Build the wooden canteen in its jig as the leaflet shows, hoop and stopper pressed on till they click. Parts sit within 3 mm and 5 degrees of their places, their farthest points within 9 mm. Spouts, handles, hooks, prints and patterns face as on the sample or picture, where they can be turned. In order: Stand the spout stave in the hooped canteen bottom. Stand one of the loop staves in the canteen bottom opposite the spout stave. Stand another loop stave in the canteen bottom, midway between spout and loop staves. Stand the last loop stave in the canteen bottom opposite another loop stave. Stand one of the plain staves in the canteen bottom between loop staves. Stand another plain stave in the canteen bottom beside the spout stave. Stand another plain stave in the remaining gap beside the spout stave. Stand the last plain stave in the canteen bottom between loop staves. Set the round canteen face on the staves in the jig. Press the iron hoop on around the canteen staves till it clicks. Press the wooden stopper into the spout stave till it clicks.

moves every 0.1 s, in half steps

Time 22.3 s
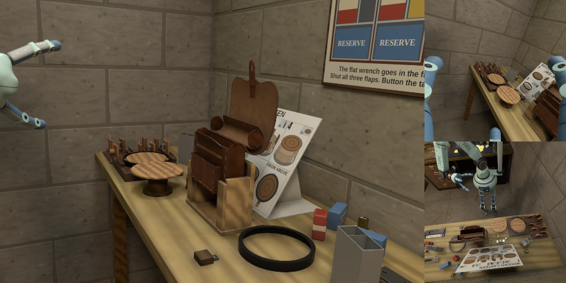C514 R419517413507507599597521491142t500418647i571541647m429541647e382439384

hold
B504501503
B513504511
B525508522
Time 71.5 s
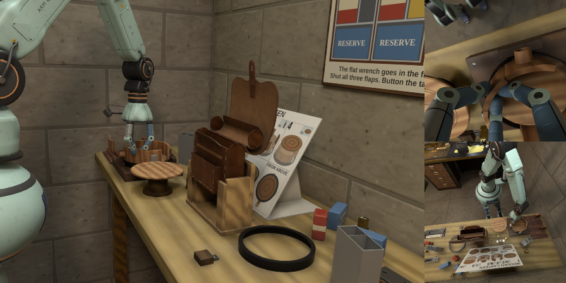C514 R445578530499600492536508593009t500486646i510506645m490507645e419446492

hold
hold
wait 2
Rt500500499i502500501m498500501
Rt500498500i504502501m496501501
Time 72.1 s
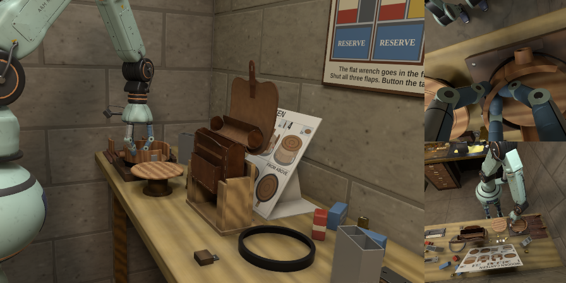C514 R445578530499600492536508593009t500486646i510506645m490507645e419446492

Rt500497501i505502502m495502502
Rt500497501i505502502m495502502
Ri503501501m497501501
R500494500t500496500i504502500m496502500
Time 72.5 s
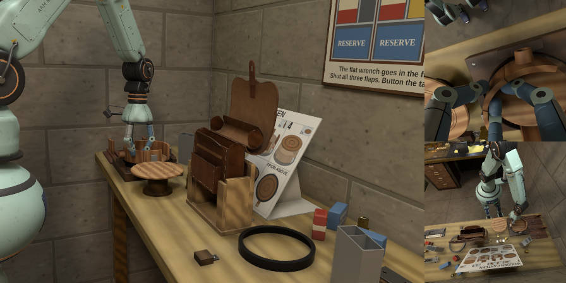C514 R445578530499600492536508593019t500482647i515509647m485509647e419446492

R500484500
R495472504500494500500
R489462517502482501500
R477468535501458503500
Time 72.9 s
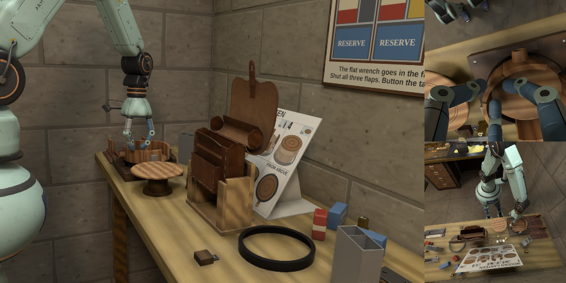C514 R443573532499600492531508595025t500479647i518510647m482510646e416443489

R465480558502430505500
R454494575503412508500
R447500583503404506500
R445502586505400507500
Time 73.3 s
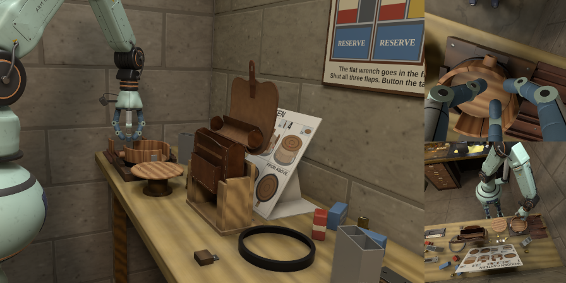C514 R434570547500600493469506595025t500479647i518510647m482511647e412445495

R446502585505400507500
R447502583504400505500
R445502582504400505500
R446504585504400505500
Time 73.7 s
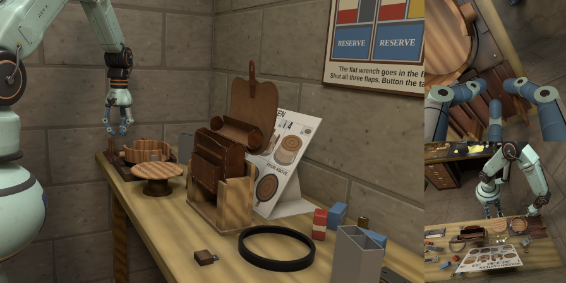C514 R421570566500600496411502546026t500479647i518510647m482511647e407451505

R448506581504400505500
R452514574503400504500
R458524566504402502500
R468526553504418502500
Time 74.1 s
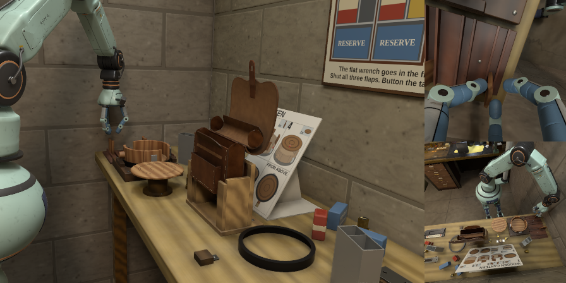C514 R411573582500600498404500473026t500479647i518510647m482511647e402459515

R477520535504440502500
R488512519504466500500
R494504506503486499500
R499500502
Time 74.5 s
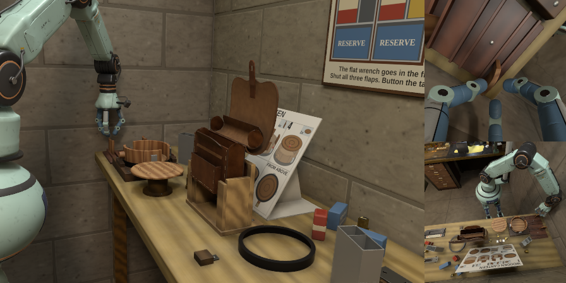C514 R407576587500600500416500445026t500479647i518510647m482511647e400463518

hold
hold
R500508500
R503516499t500504500i497498500m504498500
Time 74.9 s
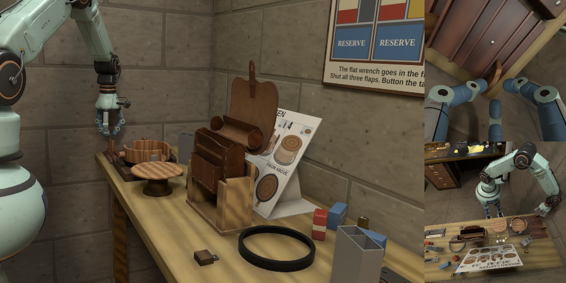C514 R407577588500600500416500445025t500479647i518510647m482511647e400463518

R503528499499500502500t500504498i495497498m504498498
R500534500t500504500i497498500m503498500
R500528500t500503499i497498499m503498499
R500514500t500503501i497499501m502499501
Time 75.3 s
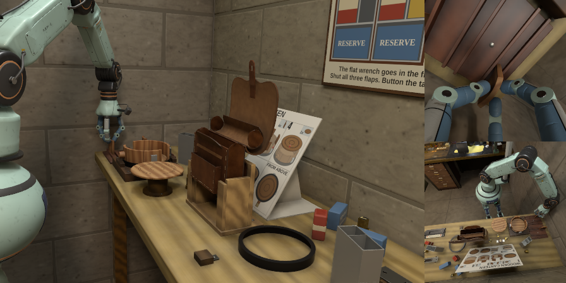C514 R407583588500600500416499445016t500484646i514508646m486508646e401466521

R500508500t500504501i496498501m503498501
R500504500t500504501m503498501
R500502500t500505500i495497500m504497500
Rt500502499i498498499m501499499
Rt500505497i494496496m505497497
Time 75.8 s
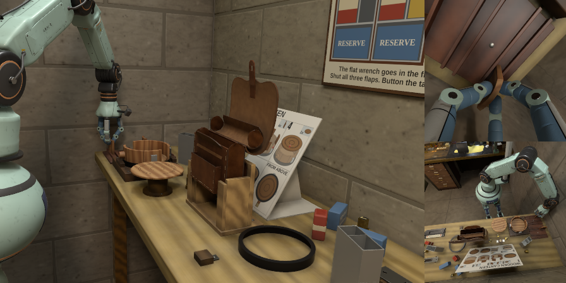C514 R407584588500600500416500445010t500487648i511507648m488507647e401467521

hold
hold
Ri496496498m503497498
R500494500
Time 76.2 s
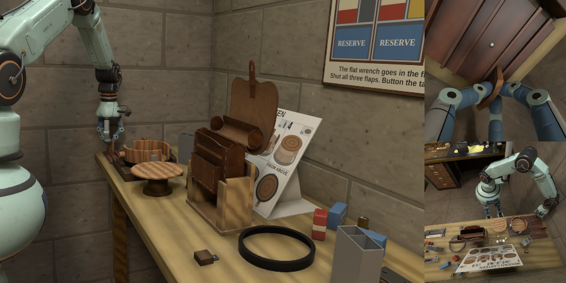C514 R407584588500600500416500445008t500488647i509507646m490507646e401467521

R500486500
R501466498500502500500
R506440494500504500500
R515432476500516500500
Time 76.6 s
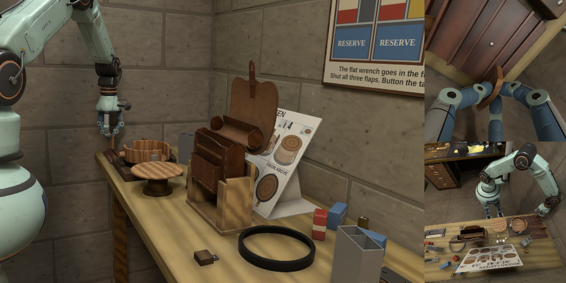C514 R408577587500600500415500447008t500488647i510507647m490507646e401462518

R531440451500534500500
R547456428500552500500
R560470407500564500500i496495497m502497499
R563480398498570499500
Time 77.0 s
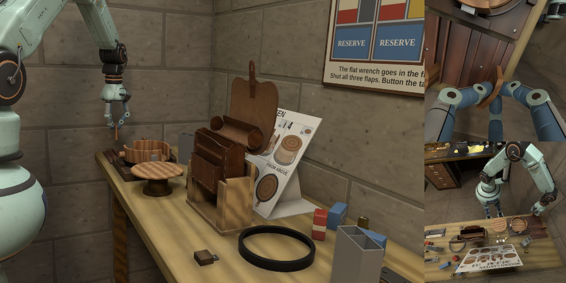C514 R418566572500600501402500480008t500488647i510506647m490507646e405450505

R562484399498570499500
R554488415498560499500
R539490439498542499500
R521494464498524499500
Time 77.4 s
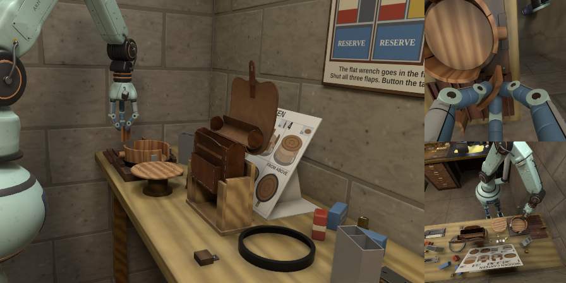C514 R429564554500600501403500524008t500487647i509506647m490506646e408442493

R507498486497510501500
hold
hold
hold
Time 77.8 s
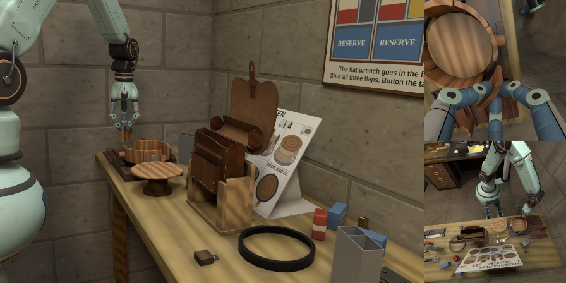C514 R430563552499600500404500529008t500487647i509506647m490506646e409442492

R500508500499500497500i497495498m501497499
R502518501
R502530501499500497500
R503538499
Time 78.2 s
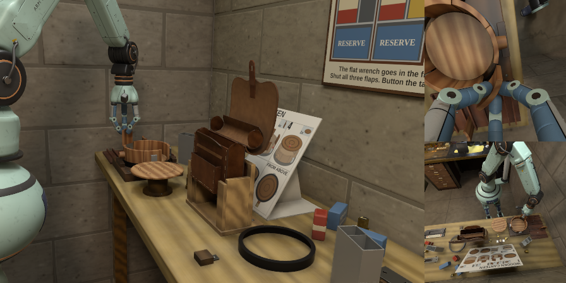C514 R430567552501600499404501529008t500487647i510506647m490506646e409444494

R505538498
R508530497
R506524497
R504520497
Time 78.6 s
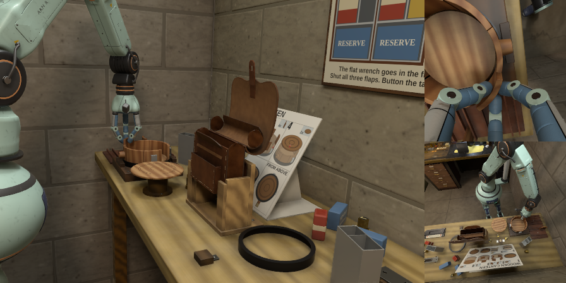C514 R432574551501600499404502529008t500487647i510506647m490506646e412447498

R500518500
R500518500
R500514500
R500508500
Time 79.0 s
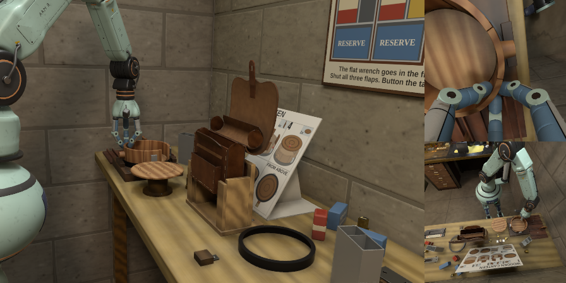C514 R432578551501600499404502529008t500487647i510506647m490506646e413449500

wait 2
Rt500503499i498498499m500498500
Rt500501500i500500501m500500501
Rt500498500i502501500m498501500
Rt500496500i504502500m496502500
Rt500496499
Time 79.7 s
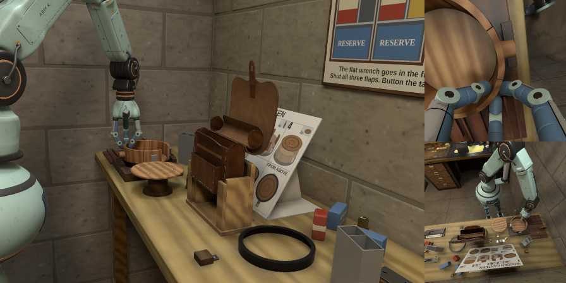C514 R432578551501600499404502529014t500484647i512507647m488508646e413449500

Rt500497500
Ri503501500
hold
R500494500t500497500i504502500m496502500
R500484500
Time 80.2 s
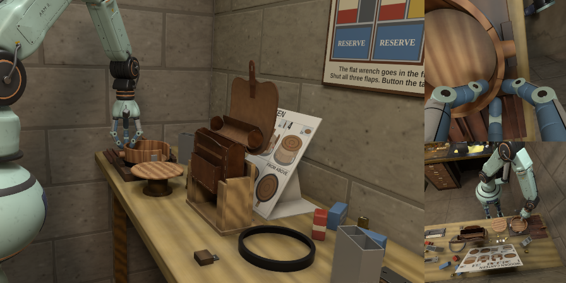C514 R432577551501600499404502529021t500481647i516509647m484509646e413449500

R501474507498498499500
R501464519498492499500t500499500
R504468543500482500500
R509482573499470502500
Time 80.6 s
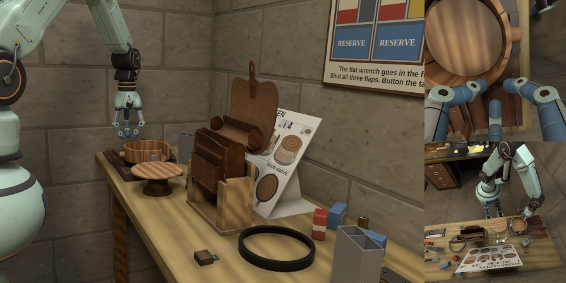C514 R433571558502600499402502519025t500479647i518510647m482510647e411448499

R511494594499460502500
R511500608501454503500
R509504611502452501500
R510508609502452501500
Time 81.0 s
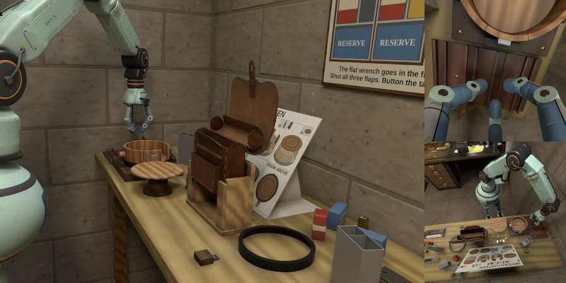C514 R435570582501600499401501484025t500479647i518510647m482510647e412459511

R511514603502454501500
R511524590502456501500
R508528570502462501500
R503524545502474501500
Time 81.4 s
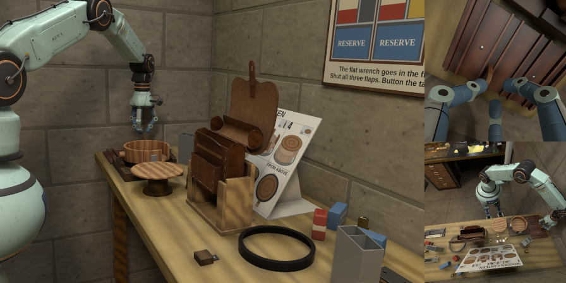C514 R436575599500600499411500455025t500479647i518510647m482510647e413477523

R501516523503484499500
R501508507
hold
hold
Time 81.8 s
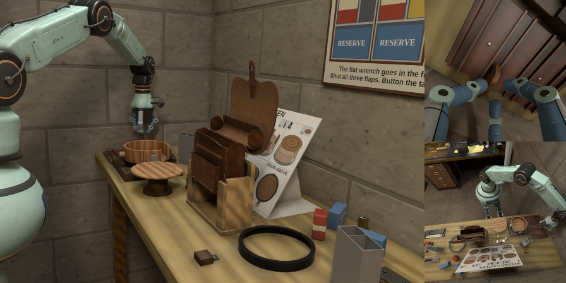C514 R436577601501600500413500450025t500479647i518510647m482510647e413480525

hold
R502508501t500502499i497498499m502499499
R502516501500498500500t500505498i494497497m505497498
R502526501t500502499i498499499m501499499
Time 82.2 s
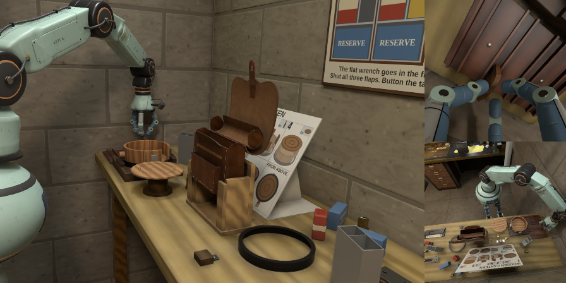C514 R437579601501600500414500450019t500482646i514508645m485509645e413481525

R500530500501498503500t500503499i496498498m504498498
R500526500m502499499
R500516500500500500500t500502501i499499501m501499501
R500508500t500502501i499500502m500500502
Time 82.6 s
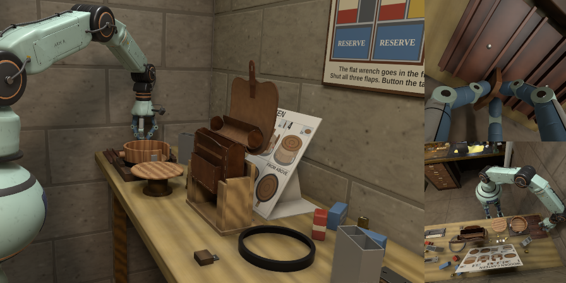C514 R437584601500600500414500449015t500484646i513507645m486508645e414484526

R500504500t500502501i499499502m501500502
R500502500t500504501i497498501m503499501
Rt500504500i496498500m504498500
Rt500505500i495497500m504497500
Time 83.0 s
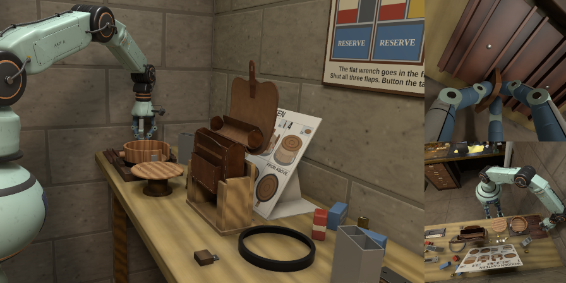C514 R437584601500600500414500449010t500487647i511506647m488507647e414485527

Rt500500499i499500500m502498500
Rt500504498i495497497m504497497
R500494500t500505497i495496496m505497496
R500480500t500506498i495496497m504497497
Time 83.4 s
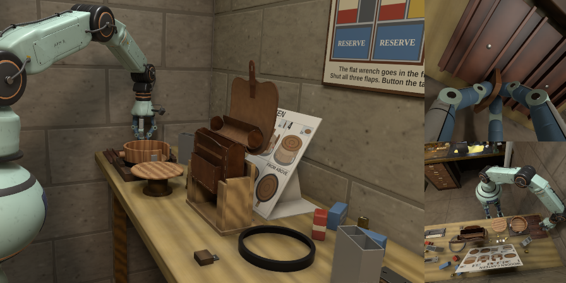C514 R437583601500600500414500449007t500488647i509506646m490506646e414484526

R501456498500504500500t500505498
R503436495500510500500i496496498m502497499
R509436482500530500500
R518446471500556500500
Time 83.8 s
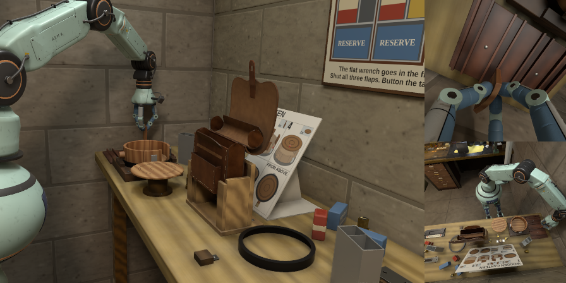C514 R438571599500600500406500465007t500488647i509506647m490506646e414477523

R524464458500580500500
R526482450500594500500i497495498
R528488447500602500500
R532488444498604499500
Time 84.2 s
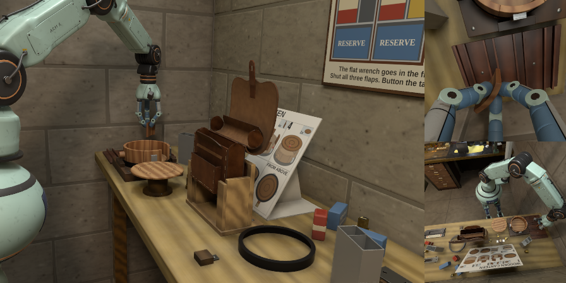C514 R444566588500600501406499535007t500488647i509506647m490506646e416467516

R531488446498602499500
R529488445499604497500
R529488445501604498500
R529488445500604500500
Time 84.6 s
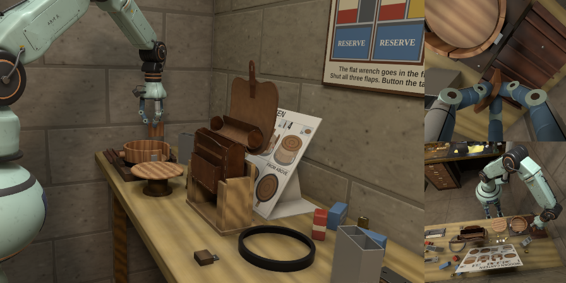C514 R451564576500600501459499591007t500488647i509506647m490506646e418459508

R531492446500604500500
R531496446500604500500
R531498446500604500500
R529500445498602499500
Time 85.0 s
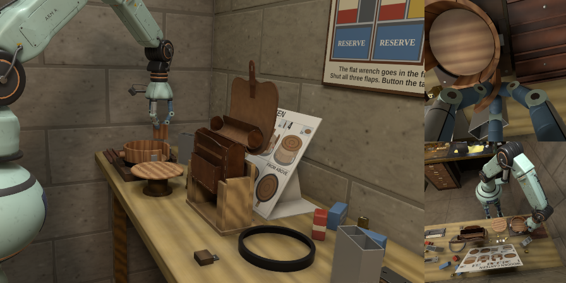C514 R458563564500600501536499593007t500488647i509506647m490506646e421454501

R529500445498600499500
R529502445499602497500t500505498i497495497m501497499
R529502445501604498500
R531502446501602498500
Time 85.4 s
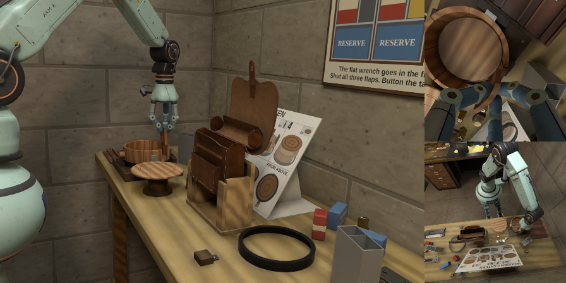C514 R464563551501600500591499541007t500488647i509505646m490506646e423451495

R530500448500600500500
R526502450500594500500
R521500461500574500500
R513500475498548499500
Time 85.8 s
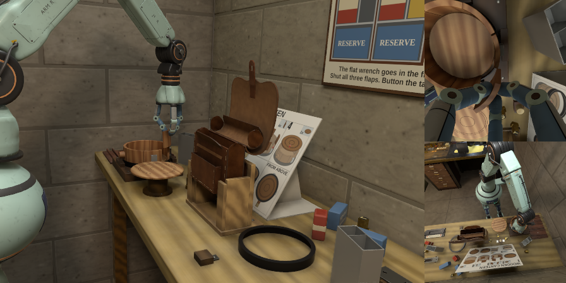C514 R470563542500600500598500480007t500488647i509505646m490506646e425448490

R507500488498524499500
hold
hold
R500510500501498503500
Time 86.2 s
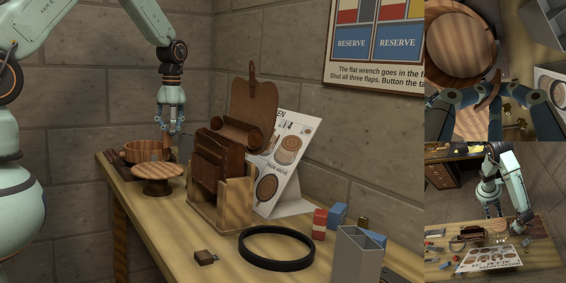C514 R470564541500600500596500474007t500488647i509505646m490506646e425448489

R502520501502498505500
R502530501503498508500
R499536502503498508500
R494534503502498505500
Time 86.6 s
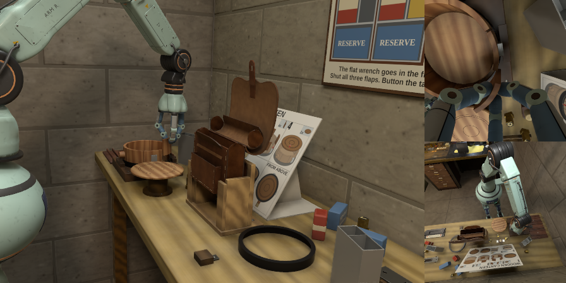C514 R470571541495600501597506475007t500488647i509505646m490506646e429452491

R491528504
R491522504
R494518503
R497518501
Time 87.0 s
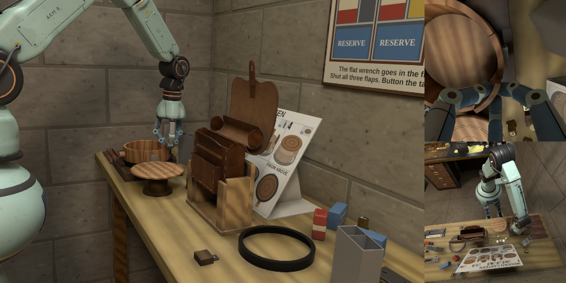C514 R468575542494600501597506475007t500488647i509505646m490506646e430454494

R500518500
R500514500
R500510500
hold
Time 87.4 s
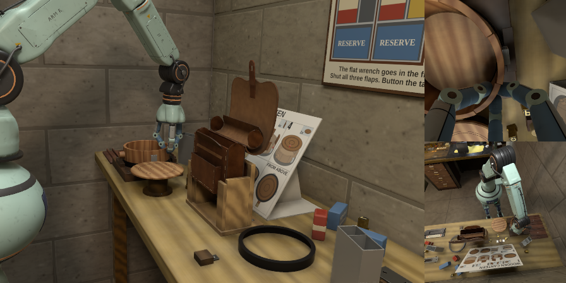C514 R468578542494600501597506475007t500488647i509505646m490506646e431456495

hold
Rt500505498i498497499
Rt500502500i499499500m500499500
Rt500499500i501500500m499501500
Rt500497500i503501500m497502500
Rt500495500i504502500m495502500
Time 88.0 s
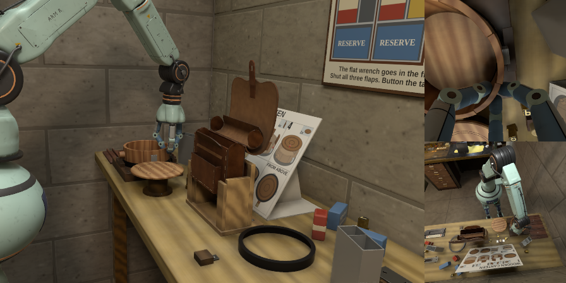C514 R468578542494600501597506475010t500486647i510506647m489507646e431456495

Rt500496500i504502500m496502500
Ri503502500m498501500
Rt500499499i502501500
Rt500495499i506503500m496502500
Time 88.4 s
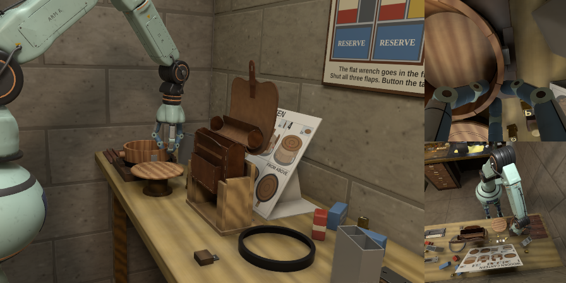C514 R468578542494600501597506475018t500482647i514508647m486509646e431456495

R500490500i506503500m495503500
R501480498t500496500
R499468488
R498464474500496500500
